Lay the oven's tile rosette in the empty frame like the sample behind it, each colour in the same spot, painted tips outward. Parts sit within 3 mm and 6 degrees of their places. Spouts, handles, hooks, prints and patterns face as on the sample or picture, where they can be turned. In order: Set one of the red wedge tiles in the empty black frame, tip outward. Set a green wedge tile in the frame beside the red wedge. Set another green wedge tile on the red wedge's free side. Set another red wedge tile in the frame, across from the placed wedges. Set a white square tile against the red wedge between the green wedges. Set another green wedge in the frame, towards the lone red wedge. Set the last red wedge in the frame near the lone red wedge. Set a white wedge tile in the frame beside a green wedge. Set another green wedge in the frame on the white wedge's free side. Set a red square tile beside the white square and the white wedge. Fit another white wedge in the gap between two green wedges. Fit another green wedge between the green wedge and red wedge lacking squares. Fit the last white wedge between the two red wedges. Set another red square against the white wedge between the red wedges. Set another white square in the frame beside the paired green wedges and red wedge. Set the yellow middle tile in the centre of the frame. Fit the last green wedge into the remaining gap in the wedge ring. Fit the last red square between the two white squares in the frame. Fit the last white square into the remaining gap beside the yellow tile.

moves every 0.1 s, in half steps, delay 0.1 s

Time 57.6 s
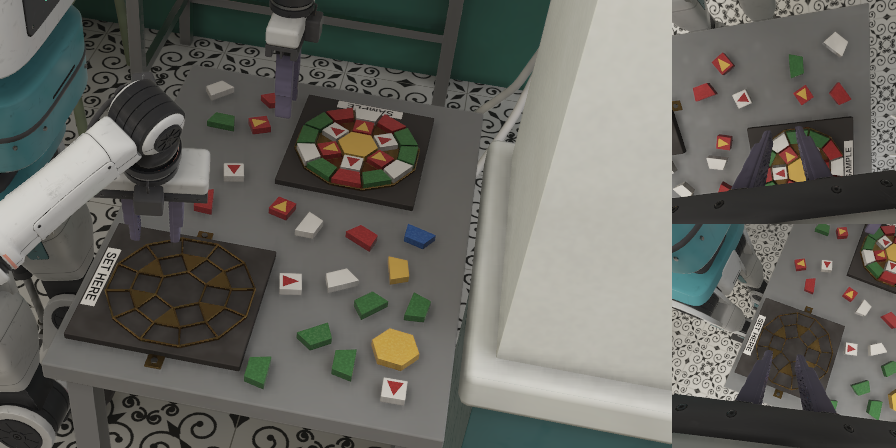C542 R461725496493594532600505506037e416688428 L498737582500600500517500599037e476654652

R505518562484498500500e577492535
R504516554482498498500e571488536
R503516546481498496500e565486537
R502514538481498494500e559480535
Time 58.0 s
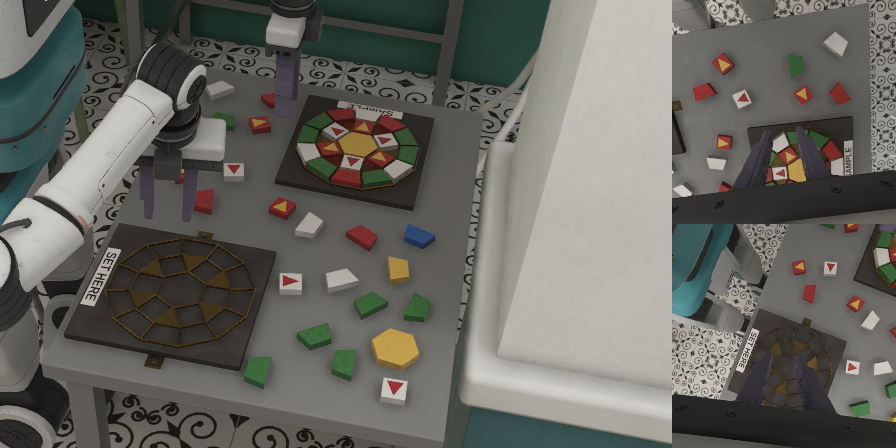C542 R462728508492597521600506506037e429687434 L498737582500600500517500599037e476654652

R501510528483498494500e550476534
R503508522485498494500e542476531
R502508516487498493500e533478526
R501506512489498495500e527482523
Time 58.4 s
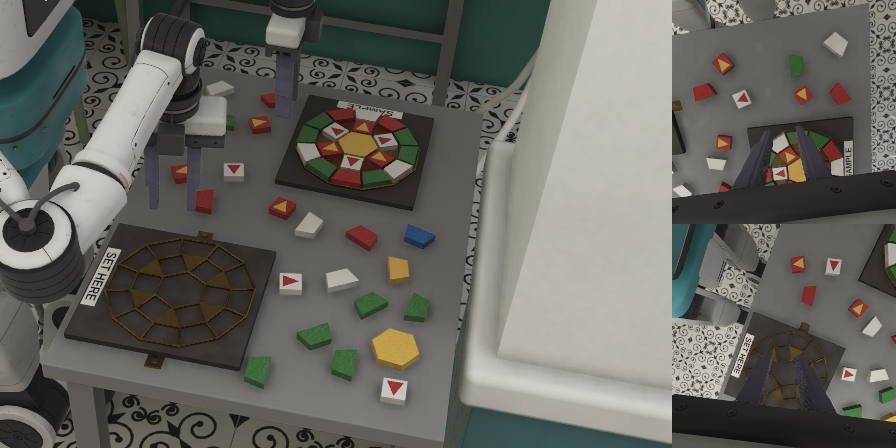C542 R462731515496600507600503507037e440682441 L498737582500600500517500599037e476654652

R501504508491498495500e518488514
R503502506494500497500e513492511
Re506492503
hold
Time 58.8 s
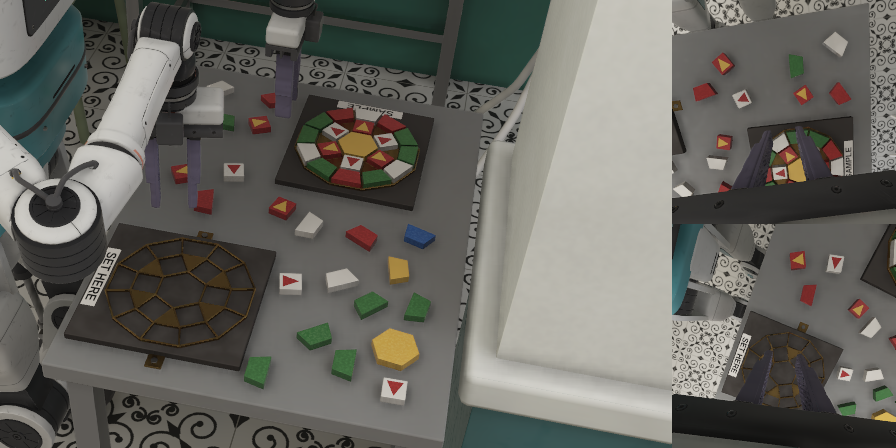C542 R463732517500600500600500508037e445679445 L498737582500600500517500599037e476654652

R500500500
hold
hold
R505510522
R510524547500502500500
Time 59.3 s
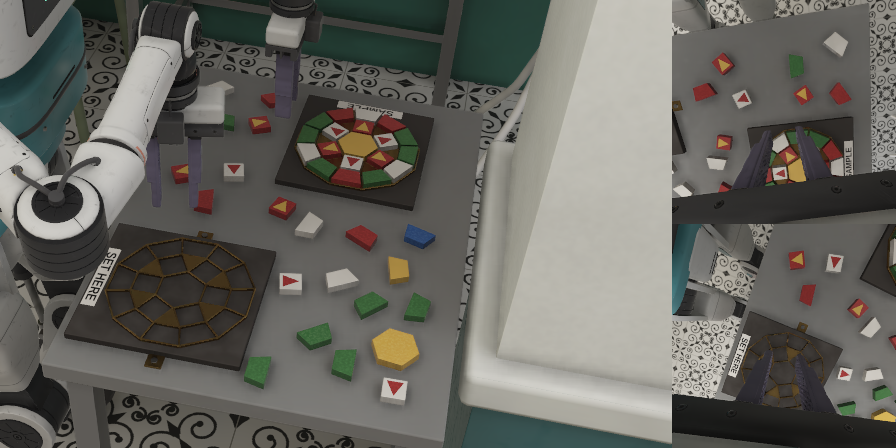C542 R463732517500600500600500508037e445678445 L498737582500600500517500599037e476654652

R515540575500504500500
R519552594500504500500
R519558596500504498500
R518558586502504498500
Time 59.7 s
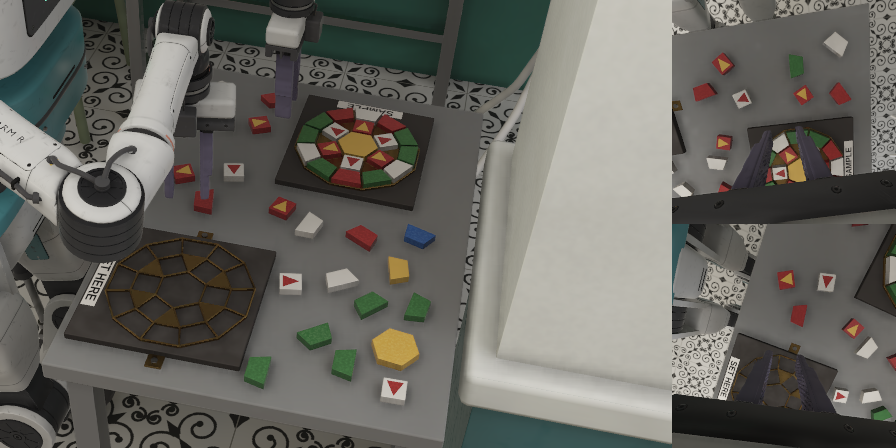C542 R466742534499600499600501505037e456685464 L498737582500600500517500599037e476654652

R513550563
R509540541502502500500
R504524520
hold
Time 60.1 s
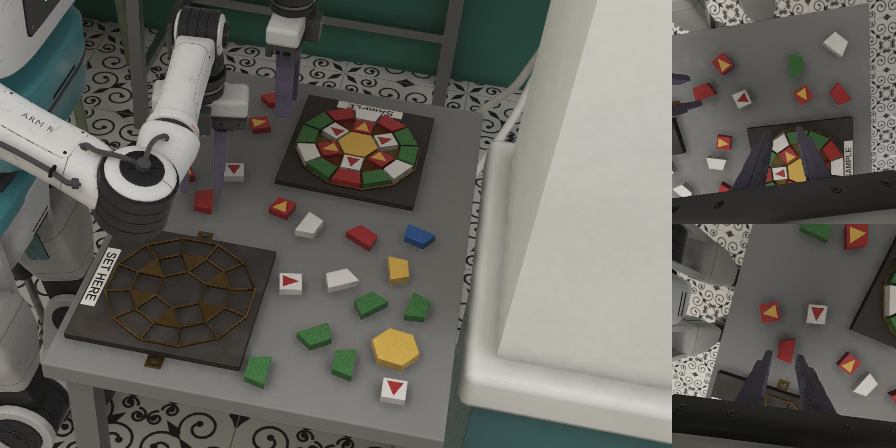C542 R469751546499600499600501503037e459689472 L498737582500600500517500599037e476654652

R500500500
hold
R500502500
R500516500
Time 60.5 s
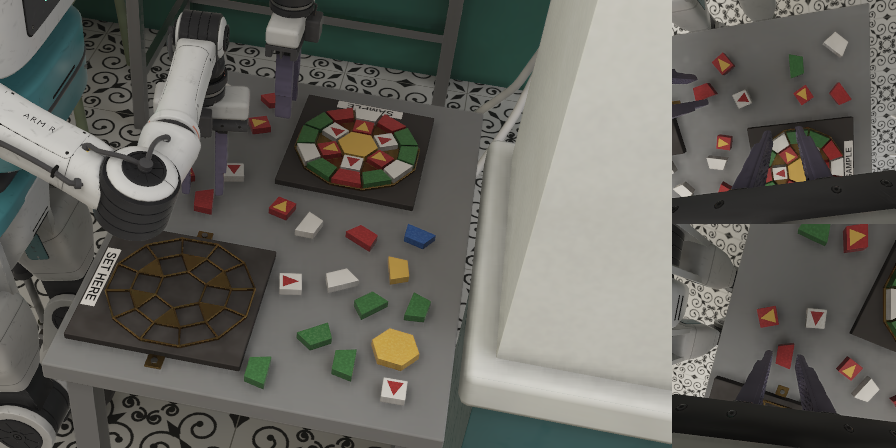C542 R469752547500600500600500503037e459690472 L498737582500600500517500599037e476654652

R502528500
R502526500
R500516500
R500508500
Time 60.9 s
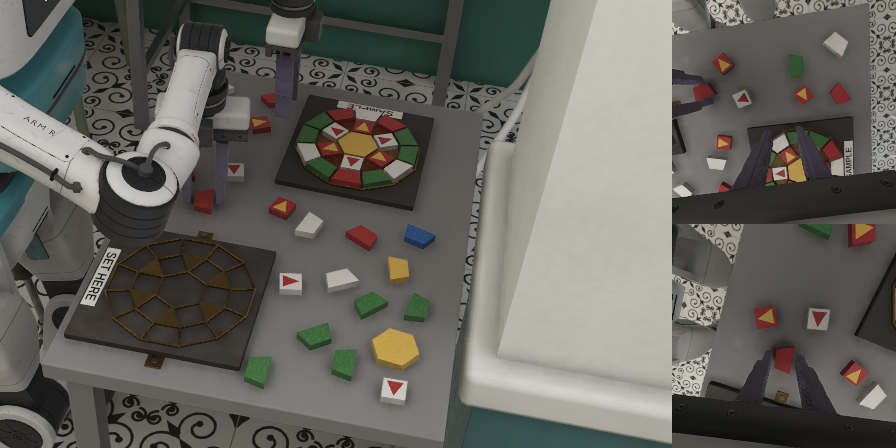C542 R469757547500600500600500503037e458692472 L498737582500600500517500599037e476654652

hold
hold
R500500500500500500483
hold
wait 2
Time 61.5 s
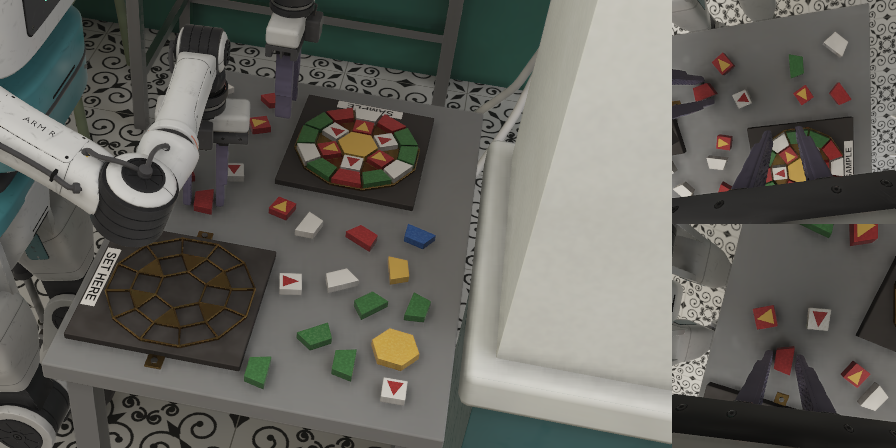C542 R469758547500600500600500503037e458692472 L498737582500600500517500599037e476654652

hold
hold
R500496500
R498482500500500500491
R500466496
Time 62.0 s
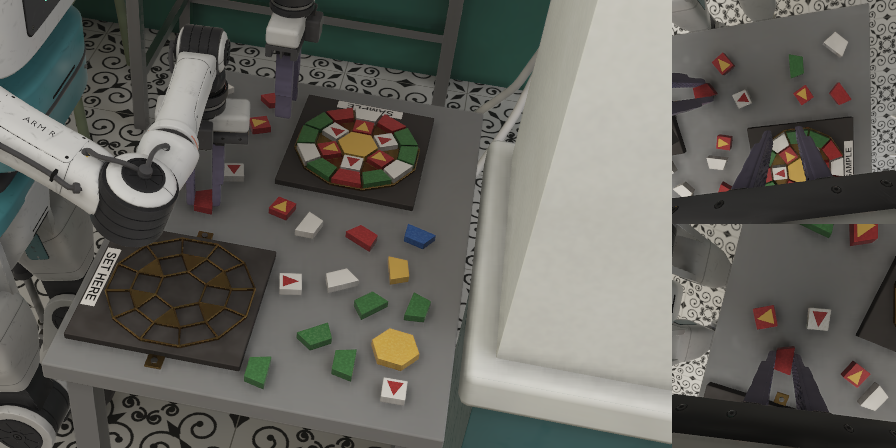C542 R469757547500600500600500503026e458692472 L498737582500600500517500599037e476654652

R508456479500502500500
R515454458500506500500
R524468431500508500500
R530486410500510500500
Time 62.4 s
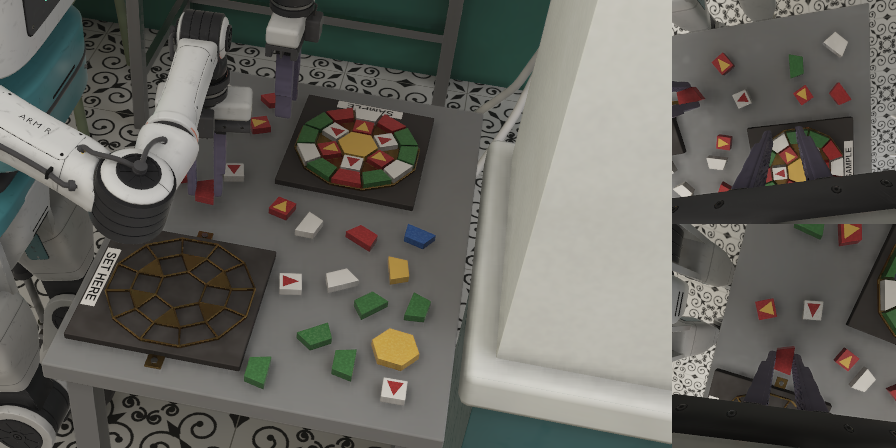C542 R471748540500600500600500500026e456687464 L498737582500600500517500599037e476654652

R535496399500512500500
R536500395498512500500
R536502393498510500500
R534504395498510500500
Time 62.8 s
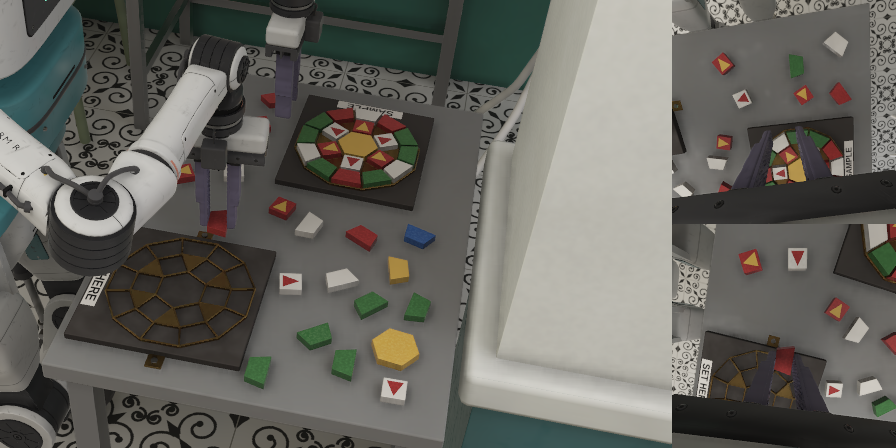C542 R479747518500600500600500492026e446684448 L498737582500600500517500599037e476654652

R531508406500510500500
R527512420500510500500
R521514441
R514512462498504498500
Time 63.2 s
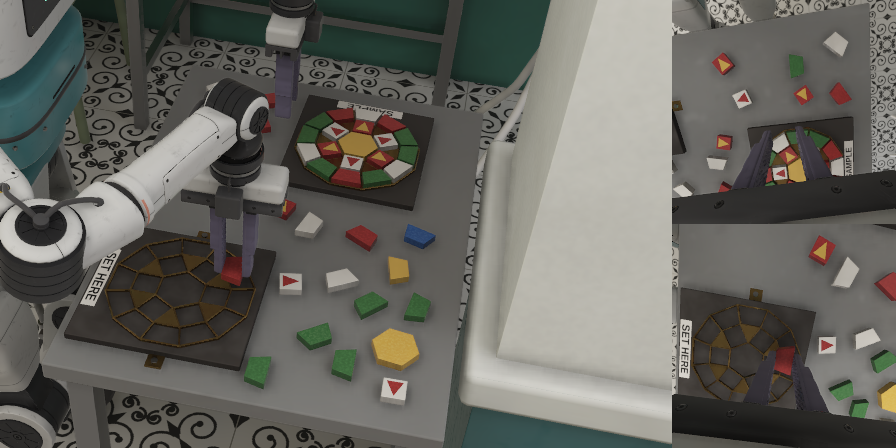C542 R484749501500600501599501485026e439683441 L498737582500600500517500599037e476654652

R506508481
hold
hold
hold
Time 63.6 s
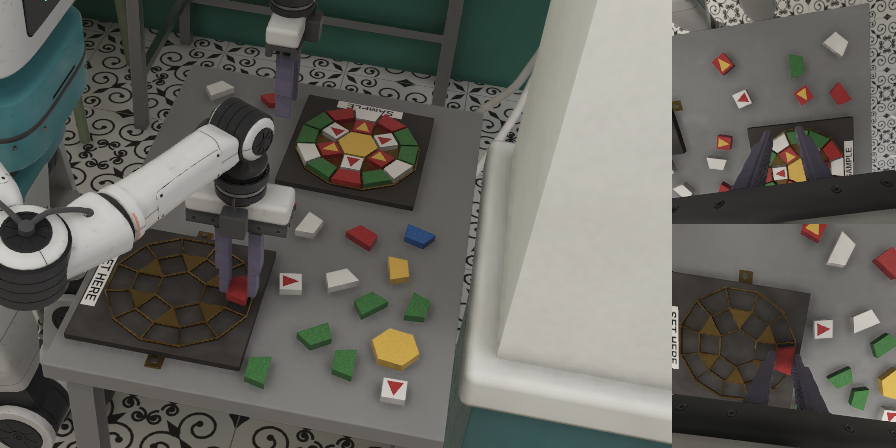C542 R486750496500600500599500484026e437683439 L498737582500600500517500599037e476654652

R500510500
R500520500
R500524500
R500518502
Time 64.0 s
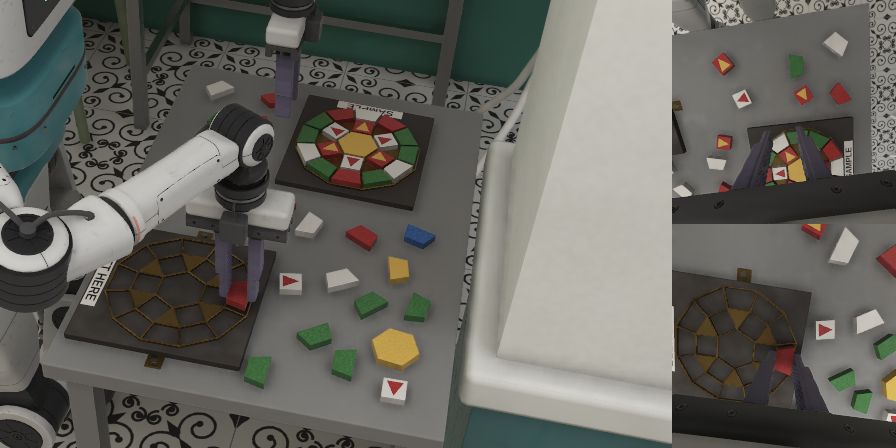C542 R486753495500600500599500484026e437684439 L498737582500600500517500599037e476654652

R500510500
hold
R500502500
hold
R500502500500500500510
R500502500500500500507
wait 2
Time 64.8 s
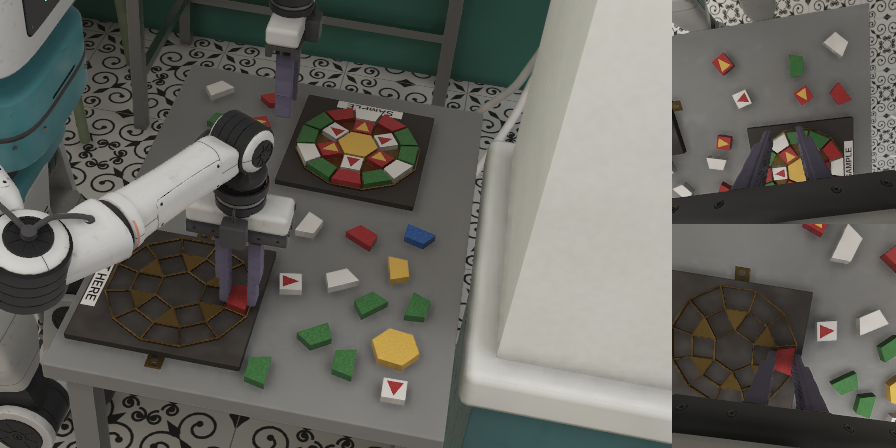C542 R486755496500600500599500484026e437685439 L498737582500600500517500599037e476654652

hold
hold
R500498500
R500486500
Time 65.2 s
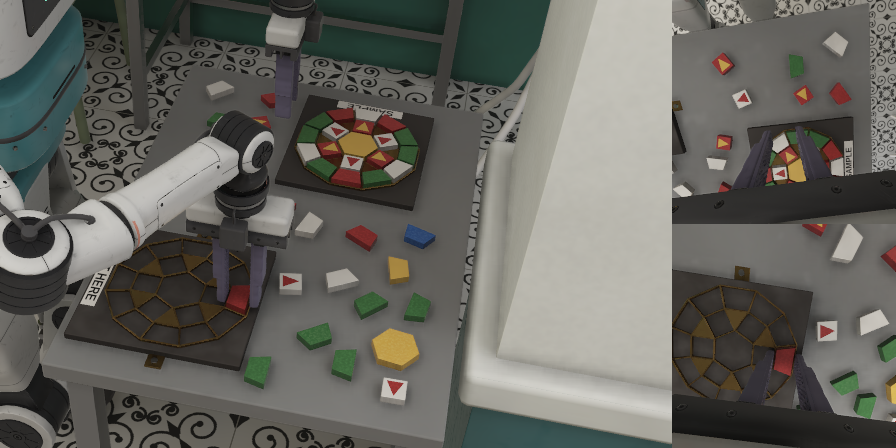C542 R486755496500600500599500484033e437685439 L498737582500600500517500599037e476654652

R504474498
R519464488
R537462475500500500504
R562474461
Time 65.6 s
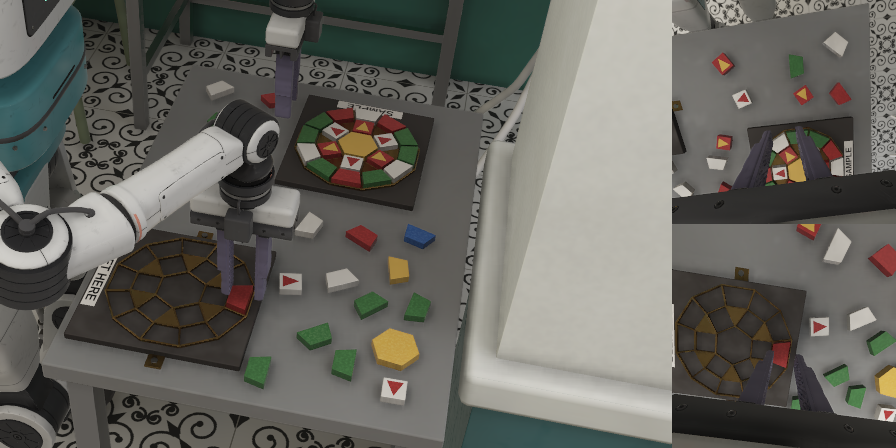C542 R490748493500600500599500484033e438682439 L498737582500600500517500599037e476654652

R580492446500498500500
R592502439
R594508439500498500500
R586514444
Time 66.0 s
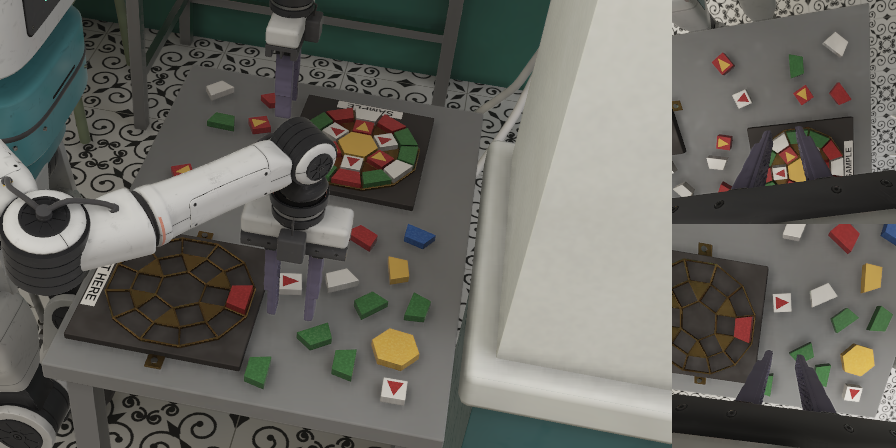C542 R509748481499600501599501485037e443681444 L498737582500600500517500599037e476654652

R575518451498498498500
R556522463
R535524476
R516516486
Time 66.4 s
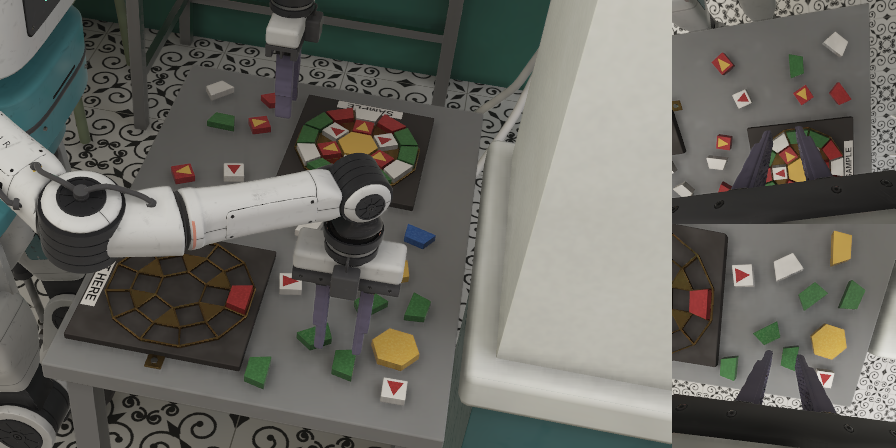C542 R521752473499600501599501486037e450681451 L498737582500600500517500599037e476654652

R505506495
hold
hold
R502514500
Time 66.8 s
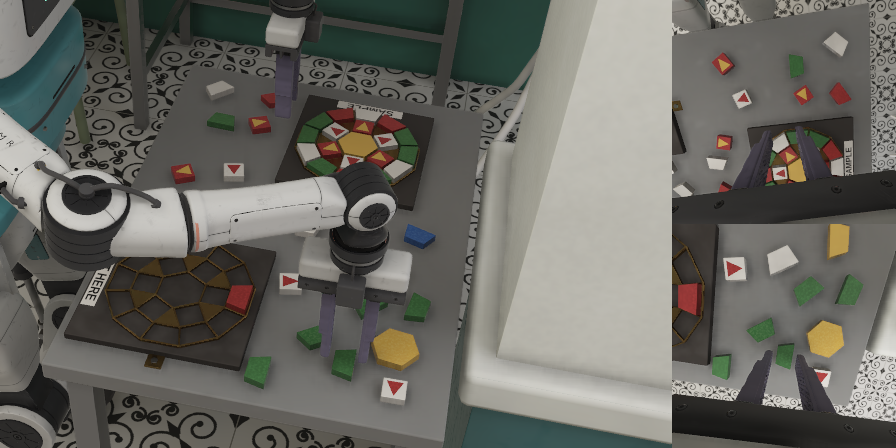C542 R522753472500600500599500486037e450681452 L498737582500600500517500599037e476654652

R502526500
R500524502
R500514500500500500483
R500508500
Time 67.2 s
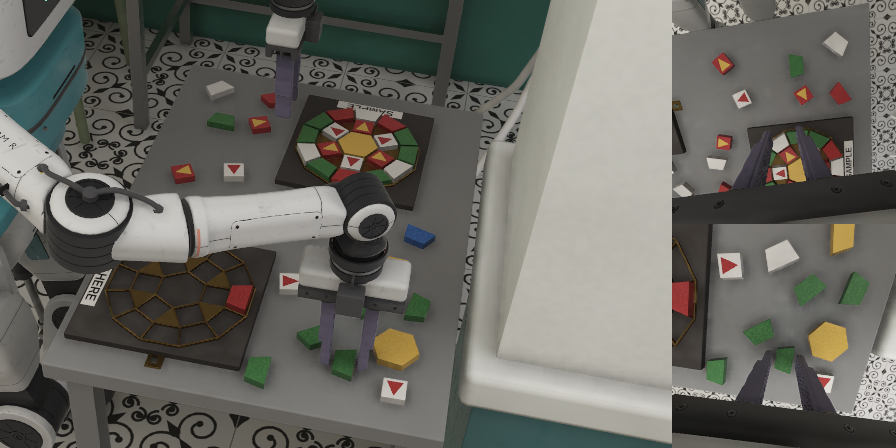C542 R522757472500600500599500486037e450683452 L498737582500600500517500599037e476654652

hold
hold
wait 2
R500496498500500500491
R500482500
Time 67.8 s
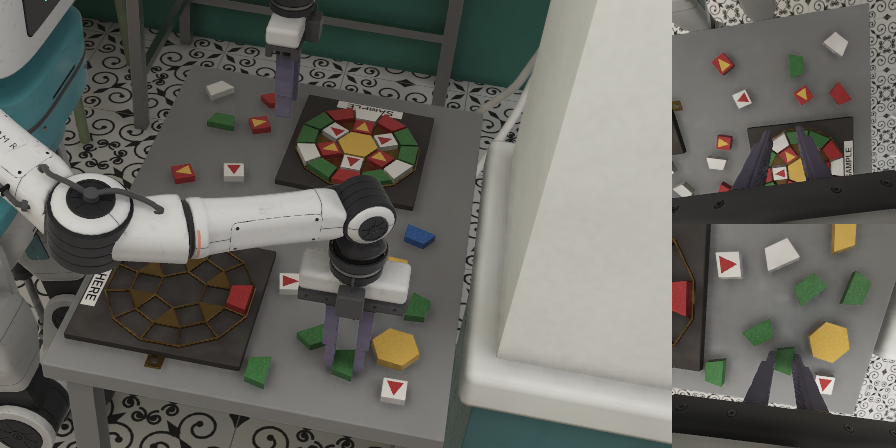C542 R522758472500600500599500486026e450684453 L498737582500600500517500599037e476654652

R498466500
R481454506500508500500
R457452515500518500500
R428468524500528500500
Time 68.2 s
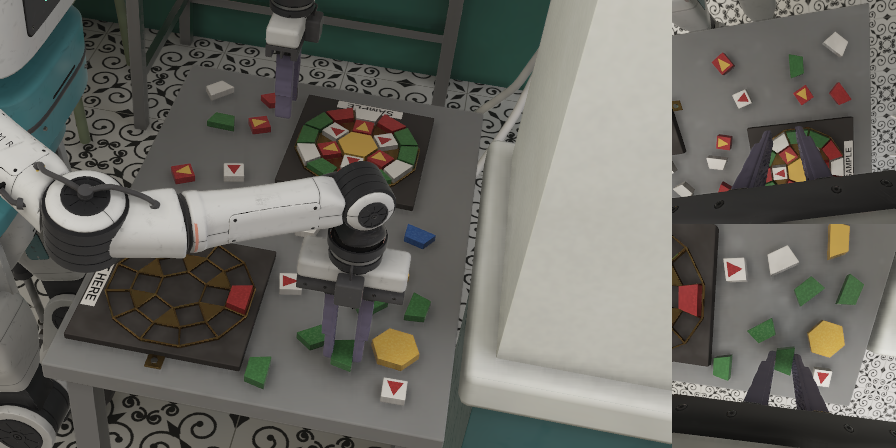C542 R521751473500600500599500483026e449681450 L498737582500600500517500599037e476654652

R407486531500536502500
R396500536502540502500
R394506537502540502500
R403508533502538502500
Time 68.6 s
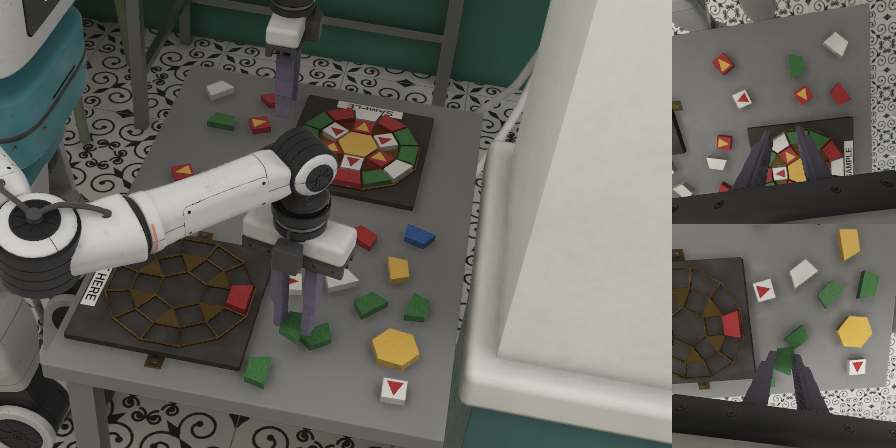C542 R502747479501600499591499460026e438681439 L498737582500600500517500599037e476654652

R417512530502532504500
R438514523500524504500
R459514515500516502500
R481510506500508502500
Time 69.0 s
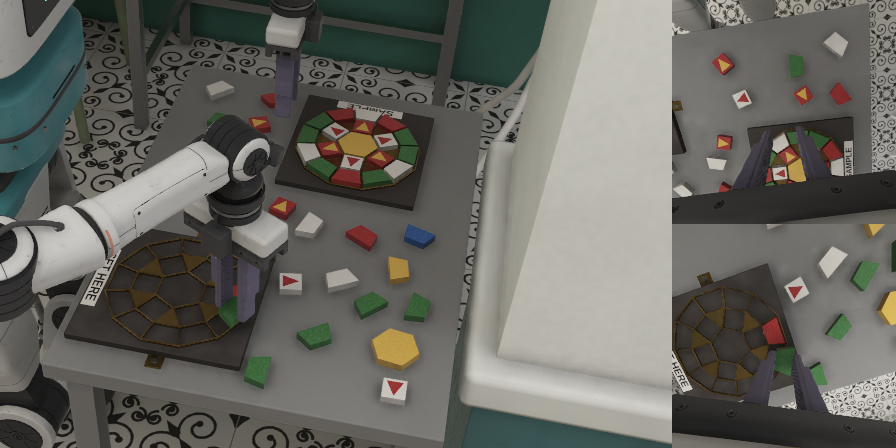C542 R483749485500600500578499438026e429683433 L498737582500600500517500599037e476654652

R494504503
hold
hold
R500510500
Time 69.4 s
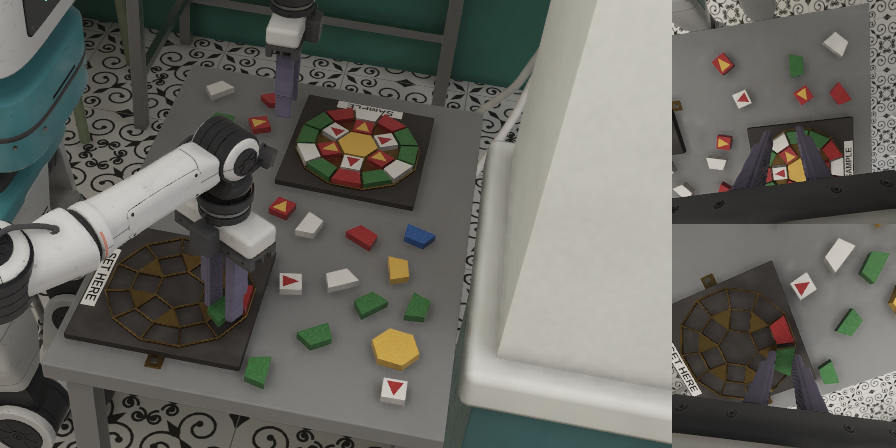C542 R482750486500600500577500436026e429684433 L498737582500600500517500599037e476654652

R502522500
R502524500
R500518502
R500510500
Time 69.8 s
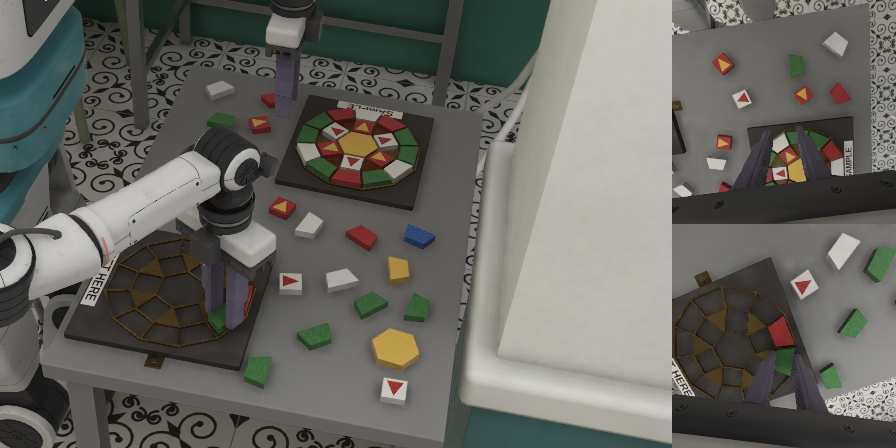C542 R482755486500600500577500436026e429685433 L498737582500600500517500599037e476654652

hold
hold
R500500500500500500510
R500500500500500500507
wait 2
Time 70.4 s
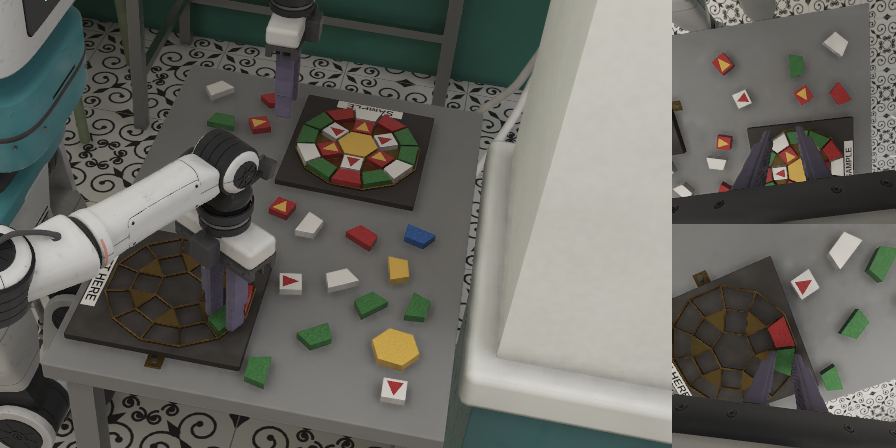C542 R482755486500600500577500436028e429685433 L498737582500600500517500599037e476654652

hold
hold
R500494500
R500482500
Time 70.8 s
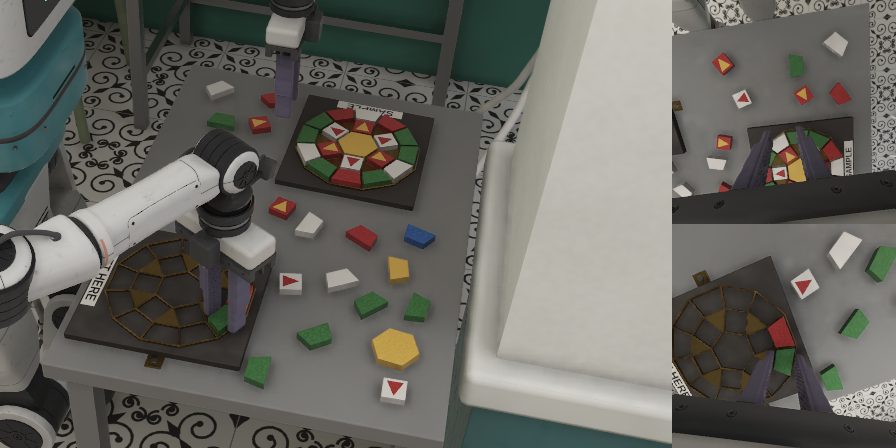C542 R482755486500600500577500436033e429685433 L498737582500600500517500599037e476654652

R513468505500502500500
R537460510500506500500
R569468518500510500504
R600484527500512500500
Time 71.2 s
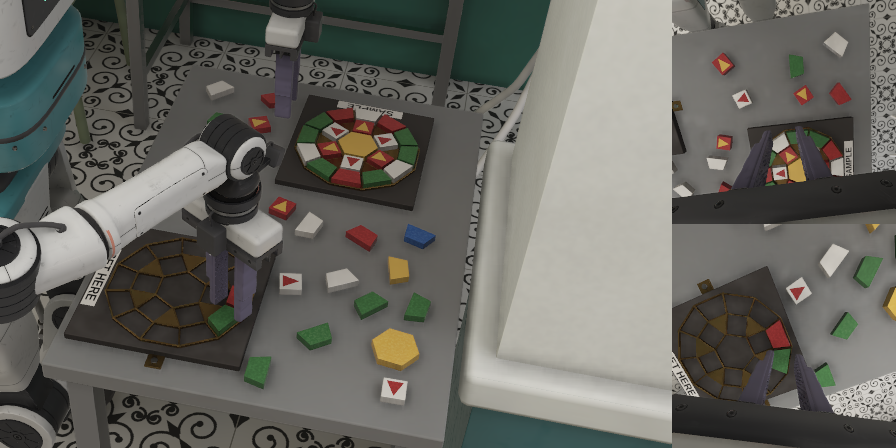C542 R486749487500600500576500435033e432684435 L498737582500600500517500599037e476654652

R619498532500514500500
R627502533500518498500
R623508532500516498500
R610516527500514498500
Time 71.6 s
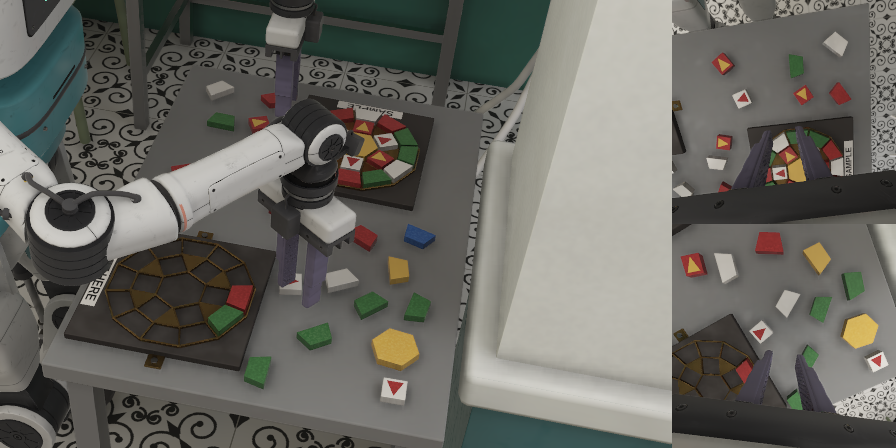C542 R510747493499600501568501427037e448683450 L498737582500600500517500599037e476654652

R589524522498512496500
R562526515498508496500
R537522508500504496500 L500500500
hold
